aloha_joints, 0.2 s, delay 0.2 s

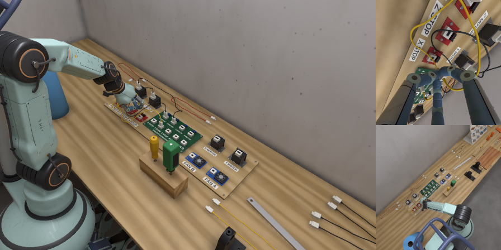R joints -19 -8 129 -34 26 45, 406 92 947, 47 -4 -88, 88 4 47, 4, tips 0 -3 144, 13 4 145, -12 4 145. Torso joints 153. Base. Camera -105 -660 1679, 55 48 -69, 68 -73 4
[-0.340, -0.133, 2.247, -0.601, 0.450, 0.779, 0.03, 0.000, -0.003, 0.144, 0.013, 0.004, 0.145, -0.012, 0.004, 0.145, 0.153, 0.000, 0.000, 0.000]

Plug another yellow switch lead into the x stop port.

[-0.327, -0.082, 2.286, -0.706, 0.363, 0.911, 0.00, 0.000, 0.002, 0.141, -0.011, -0.001, 0.131, 0.010, -0.002, 0.131, 0.153, 0.000, 0.000, 0.000]
